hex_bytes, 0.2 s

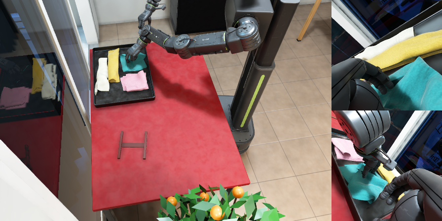R -115 1045 1379, -2 96 -27, -70 -21 -69, 30, tips 12 18 104, 20 61 105, 5 61 105, -9 34 56, -18 33 50. L -195 1129 1205, -14 99 -4, 80 13 58, 31, tips 13 -18 105, 20 -61 106, 5 -62 106, -8 -34 56, -18 -33 50. Base. Camera 1161, 1 81 59, 100 -1 0

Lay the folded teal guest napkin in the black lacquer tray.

800800800800800800A318008008008008008008008008008008008008008008007F980C8418008008009CB800800800800800800800800800800800800800800800800800800
